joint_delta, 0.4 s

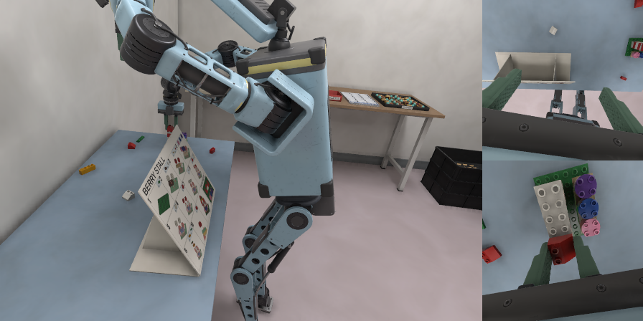R joints 113 30 -119 84 -81 65 126, 537 -196 107, 0 0 -100, -97 -26 0, 31. L joints 135 31 -82 82 113 -115 59, 465 180 501, 0 0 -100, 2 -100 0, 110. Torso joints 480. Base. Camera -69 1030 681, 18 -86 -47, -96 -25 9

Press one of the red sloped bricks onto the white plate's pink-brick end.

R491494493490499489497469 L500499500497499500498500 B500500500
